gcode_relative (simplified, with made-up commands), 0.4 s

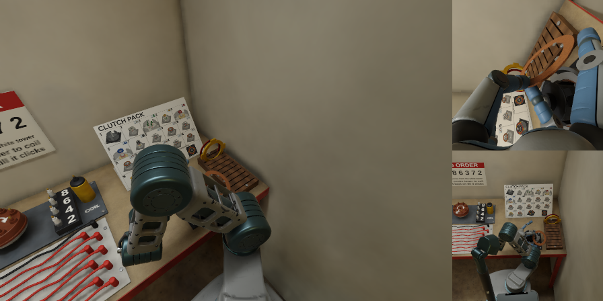R 427 -155 1006, 28 -91 -32, 35 40 -84, 0, tips 0 -8 156, 100 0 155, 0 7 157, -98 0 156. Base. Camera 4 107 1565, 57 -51 -64, -66 -75 0

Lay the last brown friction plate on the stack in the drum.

G91 G1 X14.3 Y33.8 Z-7.7 A-10.7 B9.1 C8.4 S0.0
